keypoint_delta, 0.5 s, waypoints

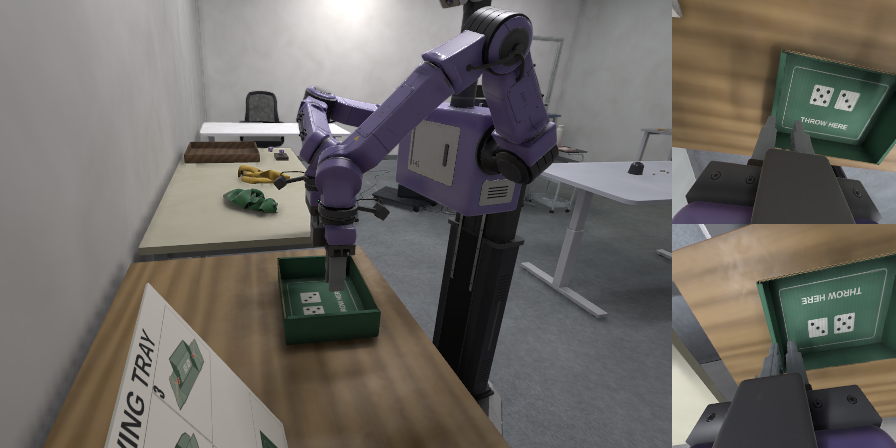R -30 372 861, -1 100 1, 20 1 -98, 12. L 12 372 655, 0 100 -2, -20 2 98, 24. Base. Camera 495, 1 36 93, 100 -4 0

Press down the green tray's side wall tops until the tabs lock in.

R489427548486500581518502420 L509427452487502569515500432 B500500500
